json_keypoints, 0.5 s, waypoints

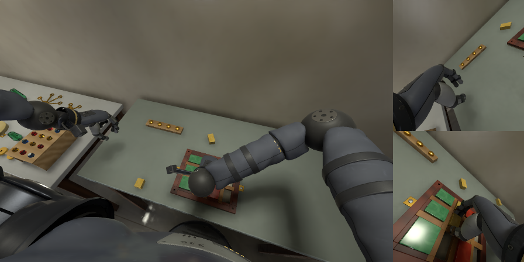R 362 52 35, 1 -3 -100, 100 -3 1, 30, tips 16 23 124, 24 68 126, 7 68 125, -10 43 56, -22 41 51. L 358 437 164, 0 0 -100, -99 17 0, 25, tips 15 -27 125, 24 -67 125, 6 -67 125, -10 -40 66, -21 -39 60. Base. Camera 122 20 635, 58 17 -80, 28 -96 0
{"right": {"points": [360.5, 54.9, 155.2, 336.8, 52.3, 35.0, 386.8, 51.0, 35.6], "thumb": [16.3, 22.9, 124.2], "index": [24.3, 67.9, 125.6], "middle": [6.6, 67.9, 125.0], "ring": [-10.3, 42.9, 56.2], "little": [-21.9, 41.5, 50.7]}, "left": {"points": [358.0, 436.8, 284.1, 336.1, 440.5, 164.0, 380.3, 432.7, 164.1], "thumb": [14.8, -27.0, 124.5], "index": [24.0, -67.2, 125.3], "middle": [6.2, -66.6, 125.3], "ring": [-9.6, -40.2, 65.7], "little": [-21.3, -39.0, 59.5]}, "base": [0.0, 0.0, 0.000]}

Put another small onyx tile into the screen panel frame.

{"right": {"points": [360.3, 55.9, 155.4, 332.3, 53.2, 35.1, 390.7, 51.7, 35.7], "thumb": [15.4, 18.0, 124.5], "index": [24.0, 72.6, 125.6], "middle": [6.5, 72.9, 125.2], "ring": [-10.5, 43.1, 56.1], "little": [-21.2, 40.7, 51.1]}, "left": {"points": [357.8, 437.9, 283.6, 335.9, 441.4, 163.6, 380.1, 433.7, 163.7], "thumb": [15.0, -27.0, 124.5], "index": [24.1, -68.0, 125.3], "middle": [6.1, -67.0, 125.2], "ring": [-9.6, -40.2, 65.8], "little": [-21.0, -38.7, 59.4]}}
